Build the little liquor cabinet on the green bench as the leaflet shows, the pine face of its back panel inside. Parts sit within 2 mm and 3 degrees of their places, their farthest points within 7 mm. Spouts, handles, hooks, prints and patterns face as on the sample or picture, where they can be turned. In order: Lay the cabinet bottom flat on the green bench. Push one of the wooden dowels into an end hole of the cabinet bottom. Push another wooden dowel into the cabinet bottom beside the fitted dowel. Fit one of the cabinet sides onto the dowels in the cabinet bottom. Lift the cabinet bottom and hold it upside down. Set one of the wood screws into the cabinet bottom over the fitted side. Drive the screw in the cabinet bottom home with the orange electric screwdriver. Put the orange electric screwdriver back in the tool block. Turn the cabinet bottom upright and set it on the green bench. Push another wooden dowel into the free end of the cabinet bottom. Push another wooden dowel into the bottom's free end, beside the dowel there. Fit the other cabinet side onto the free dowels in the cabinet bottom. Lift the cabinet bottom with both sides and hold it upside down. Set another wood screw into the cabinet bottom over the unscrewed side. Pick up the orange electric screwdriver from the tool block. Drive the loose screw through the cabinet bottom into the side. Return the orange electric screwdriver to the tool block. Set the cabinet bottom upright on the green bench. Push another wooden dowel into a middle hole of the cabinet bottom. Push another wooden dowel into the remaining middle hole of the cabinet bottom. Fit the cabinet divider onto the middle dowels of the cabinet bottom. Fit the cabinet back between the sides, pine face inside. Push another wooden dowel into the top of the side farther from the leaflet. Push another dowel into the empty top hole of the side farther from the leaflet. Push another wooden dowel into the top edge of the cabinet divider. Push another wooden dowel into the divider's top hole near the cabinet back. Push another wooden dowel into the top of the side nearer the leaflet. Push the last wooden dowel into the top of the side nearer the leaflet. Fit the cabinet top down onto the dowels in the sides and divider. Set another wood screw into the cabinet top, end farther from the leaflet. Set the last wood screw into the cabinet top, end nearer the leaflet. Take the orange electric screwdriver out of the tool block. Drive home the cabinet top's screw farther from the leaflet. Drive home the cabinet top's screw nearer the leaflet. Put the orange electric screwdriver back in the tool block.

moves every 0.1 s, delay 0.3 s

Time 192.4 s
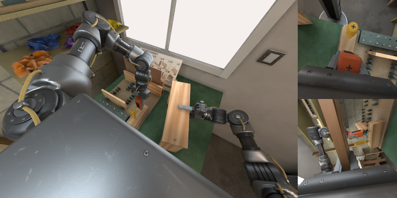C556 R541627321403500526500600500015e607620241 L482646338484594471416502554042e444546367 E534555

L499465500e492476496
L501463497500501500500e493475496
L503461493e496474495
L508456487e500472494
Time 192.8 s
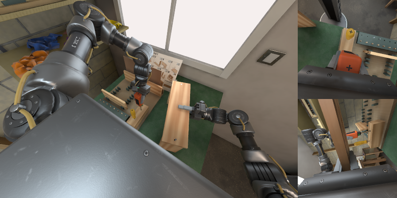C556 R541627321403500526500600500015e607619241 L482635338484594471416502554042e442539366 E534555

L512451482500501500500e506466491
L516451476500502501500
L519453472
L522456468499502501500
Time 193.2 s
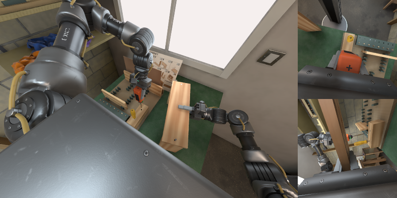C556 R541627321403500525500600500015e607619241 L484618335484594472416502554042e440528364 E534555

L523459466
L525463463500501500500
L527468460500501500500e531475486
L529472458499502500500e536478484
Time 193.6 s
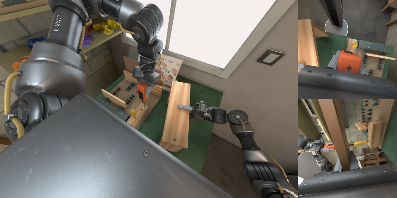C556 R541627322403500525500600500015e607619242 L492600324482594472418501557042e446515360 E534555

L531475456499502501500e539480483
L531480454e542485483
L532484453499501500500e544488481
L533487452499501500500e546491479
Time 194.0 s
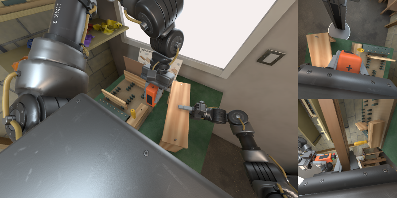C556 R541627322403500525500600500015e607619242 L503587308481594473419500558042e459505354 E534555

L533491453500501500500e547494476
L532493454500501500500e546496475
L529496457499501500500e542498475
L522498467499501500500
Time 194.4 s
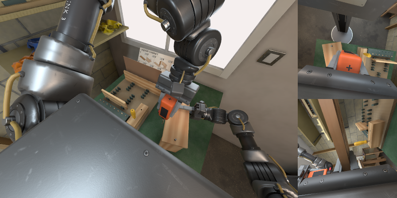C556 R541627322403500526500600500015e607619242 L516581289479594473420499560042e476499346 E534555

L514499478
L507499489
hold
hold
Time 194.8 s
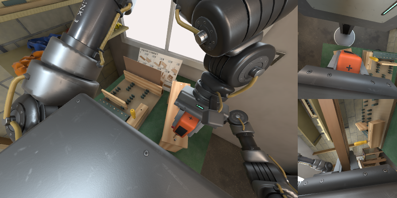C556 R541627322403500526500600500015e606620242 L526580274478594473421499561042e493498336 E534555

hold
hold
L502503503
L503506506
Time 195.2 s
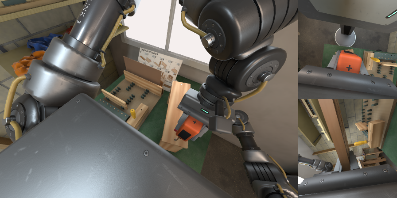C556 R541627322403500526500600500015e607620241 L527580272478594473421499561042e496498335 E534555

L503508505
L501507502
L500506500
L499506499
L499506499
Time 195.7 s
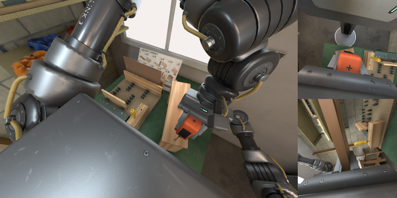C556 R541627322403500526500600500015e607620241 L528583274478594473421499561042e496499335 E534555

L499508500
L499509500
hold
hold
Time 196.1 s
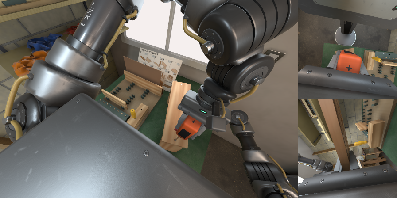C556 R541628322403500526500600500015e607620242 L529584274479594473421499561042e497500336 E534555

hold
hold
hold
hold
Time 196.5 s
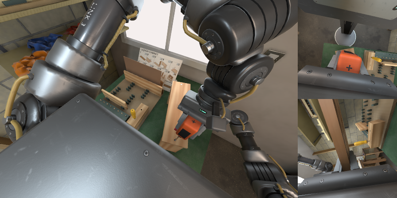C556 R541627322403500526500600500015e607620242 L529584274478594473421499561042e498501336 E534555

hold
hold
hold
hold
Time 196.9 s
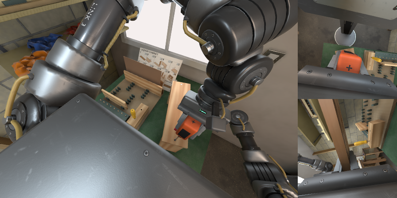C556 R541627322403500526500600500015e607620242 L529585274478594473420499561042e498501336 E534555

hold
hold
hold
L500505500
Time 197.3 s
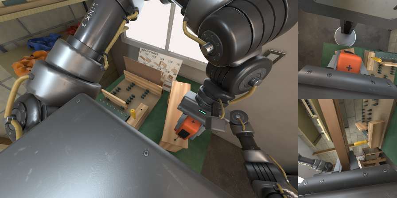C556 R541627322403500526500600500015e607620242 L529585274478594473420499561042e498501336 E534555

hold
L500505499
L499506499
hold
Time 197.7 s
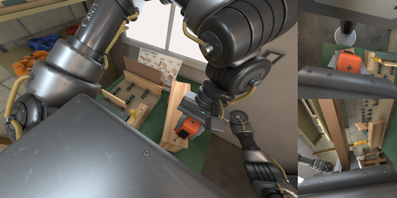C556 R541627322403500526500600500015e607620242 L529585274478594473420499561042e498501336 E534555

hold
hold
L500506500
hold
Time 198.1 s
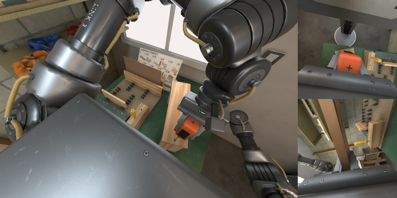C556 R541627322403500526500600500015e607620242 L529585274478594473420499560042e498501336 E534555

hold
L499506499
hold
L499506499
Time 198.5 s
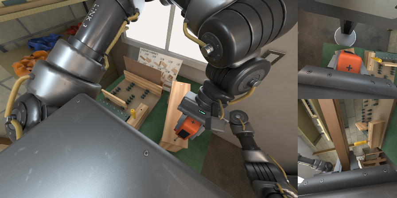C556 R541627322403500526500600500015e607620242 L529586274478594473420499560042e498502336 E534555

hold
L499507500
hold
hold
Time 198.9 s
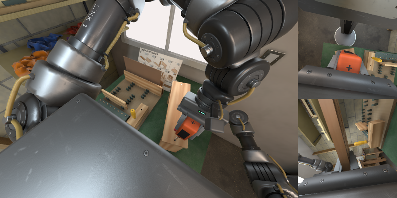C556 R541627322403500526500600500015e607620242 L529586274478594473420499560042e498502336 E534555

hold
L500507499
hold
hold
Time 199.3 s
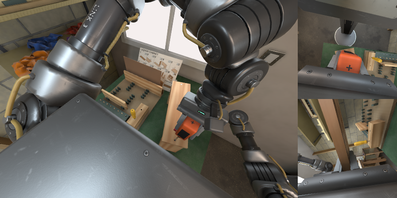C556 R541627322403500526500600500015e607620242 L529586274478594473420499560042e498502336 E534555

L499507500
hold
L499507500
hold
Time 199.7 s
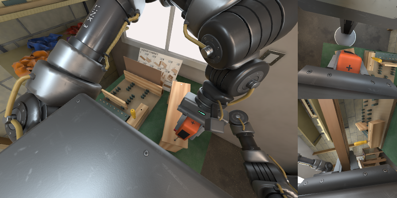C556 R541627322403500526500600500015e607620242 L529586274478594473420499560042e499502336 E534555

L499507499
hold
L499508499
hold
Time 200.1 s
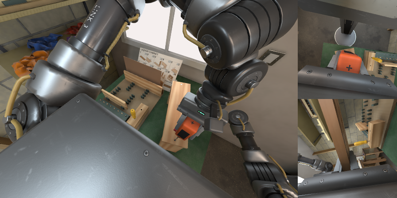C556 R541627322403500526500600500015e607620242 L529587274478594473420499560042e499502336 E534555

hold
L500508500
hold
hold
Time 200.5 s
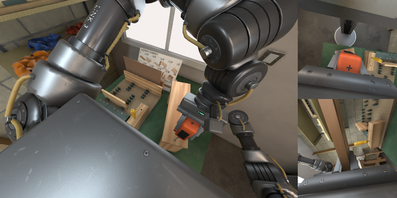C556 R541627322403500526500600500015e607620242 L529587274478594473420499560042e499502336 E534555

L499508499
hold
L499508500
hold
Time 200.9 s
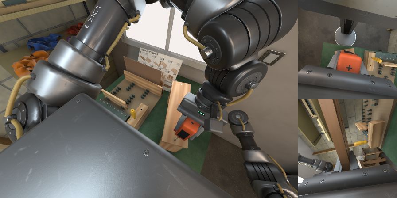C556 R541627322403500526500600500015e607620242 L529587274478594473420499560042e499503336 E534555

L499508500
hold
L499508499
hold
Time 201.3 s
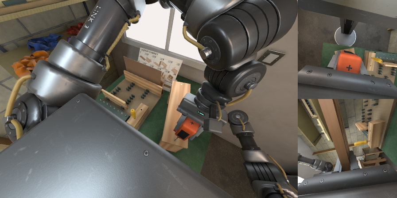C556 R541627322403500526500600500015e607620242 L529587274478594473420499560042e499503336 E534555

L499509500
hold
hold
hold
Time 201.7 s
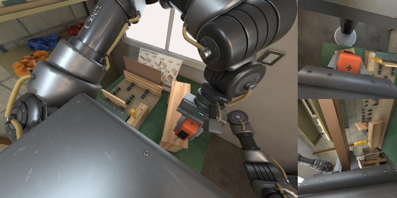C556 R541627322403500526500600500015e607620242 L529587274478594473420499560042e499503336 E534555

L500509499
hold
L499509499
L499509500
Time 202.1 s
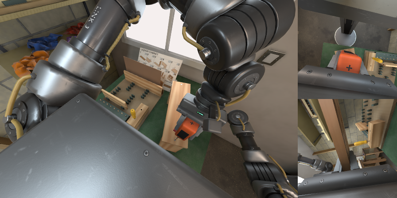C556 R541627322403500526500600500015e607620242 L529588274478594473420499560042e499503337 E534555

L499509500
hold
L499509500
hold
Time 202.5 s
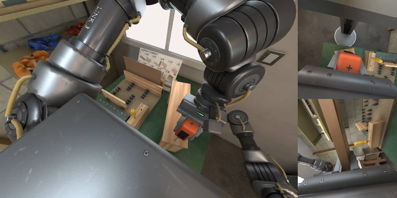C556 R541627322403500526500600500015e607620242 L529588274478594473420499560042e499503337 E534555

L499509499
hold
L499510500
hold
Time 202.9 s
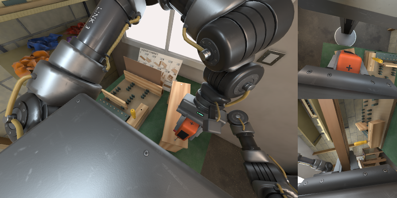C556 R541627322403500526500600500015e607620242 L529588274478594473420499560042e499503337 E534555

L499510500
hold
hold
L499511499
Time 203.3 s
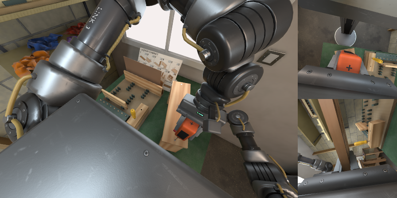C556 R541627322403500526500600500015e607620242 L529588274479594473419499559042e499504337 E534555

hold
hold
R500500500 L499512500
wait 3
L499513500
hold
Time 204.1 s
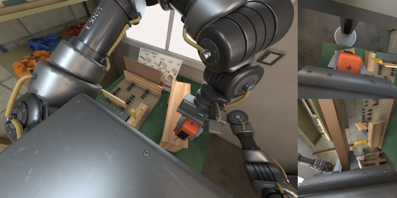C556 R542627322403500526500600500015e607619242 L529588274479594473419499559042e500504337 E534555

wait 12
L499502499
L498491500
L496479503e487484498
L492473509e478481502
L482481522e469487512
L473495534500499500500e462497522
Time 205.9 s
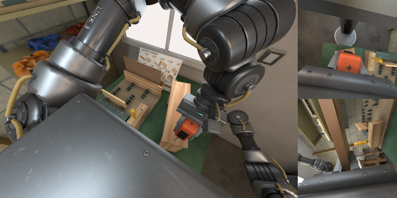C556 R541627321403500526500600500015e607620241 L528587274478594473421499561042e498503336 E534555

L468504543500498500500e456503526
L466507546e452506527
L465510545500499499500e452508523
L465513544500499499500e453510521
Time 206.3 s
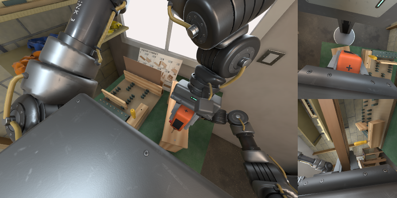C556 R541627322403500526500600500015e607620242 L522580282479594473421500561042e487498341 E534555

L467517543500499500500e457513518
L468521542501499500500e461516516
L469526541501498500500e463520515
L471529538e467522514
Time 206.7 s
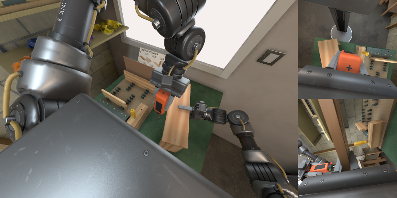C556 R541627321403500526500600500015e607620241 L508584301481594472419501559042e467501351 E534555

L473534536500499500500e472526513
L475538534500499499500e475528512
L478543531e479531512
L480546527501498500500e484532511
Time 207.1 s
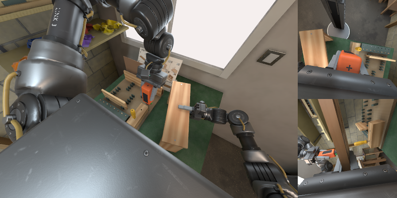C556 R541627321403500526500600500015e607620241 L495595317481594471418501557042e451510357 E534555

L483546522501498500500e489532509
L486545519e491531508
L491535513e494524506
L495524508e497517504
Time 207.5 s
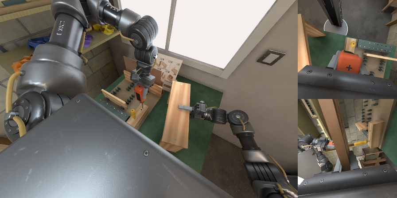C556 R542627321403500526500600500015e607620241 L486612330483594470417502556042e442522362 E534555

L498511504501499499500e498507501
hold
hold
hold
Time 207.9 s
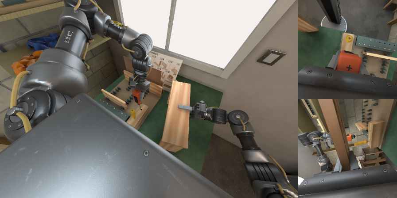C556 R541627321403500526500600500015e607620241 L482627336483594470416502555042e440533365 E534555

L503502502500500501500
L506506504500500502500
L506508505500500502500
L504508503
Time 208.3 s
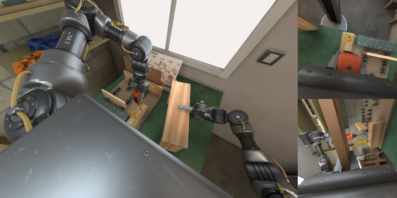C556 R541627322403500526500600500015e607619242 L481628337484594471416502554042e439533365 E534555

L501508501501500501500
L500507500
L500504500
hold
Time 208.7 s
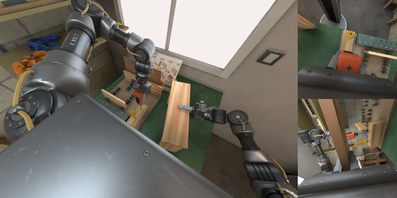C556 R541627322403500526500600500015e607620241 L483632338482594471416501554042e443535366 E534555

hold
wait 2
R499491499 L500505499
R499482499 L500511499
R500474500503500500500 L500514499
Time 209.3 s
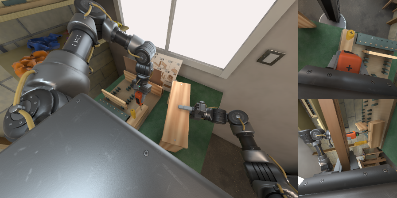C556 R541627322403500526500600500015e607620241 L483634338481594471416500554042e444537366 E534555

R500474499506500500500 L500514499
R500474499511500499500 L500514499
R499475499514500498500 L500514499
R499475500517500497500 L500513499
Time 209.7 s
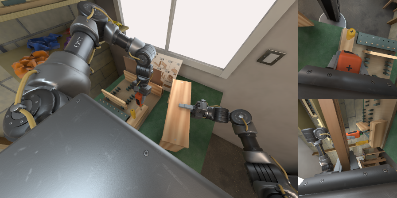C556 R541622321403501526501600501015e607619241 L483638338481594471416500554042e445540366 E534555

R499477499517500496500 L500512499
R499480499517500496500 L500510499
R500483499517500496500 L499508499500500500524
R500487499518500496500 L500504499
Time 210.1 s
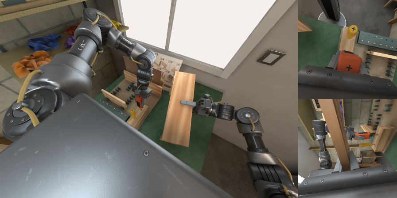C556 R541613322403500526505598519015e609618241 L483644338481594471416500554042e447544367 E534555

R499489499518500496500
R499494499517501496500
R499497500517501496500
R499501499518500495500
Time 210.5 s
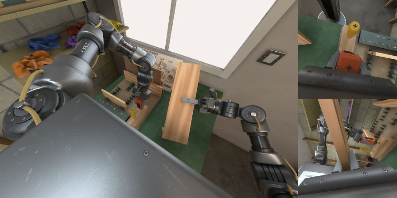C556 R541606321403501526512589543015e611616241 L483648338481594471416500554053e447547367 E534555

R499503499518500495500
R500507500518501495500
R500510499518501496500 L499498499
R499514499518500496500 L499491499
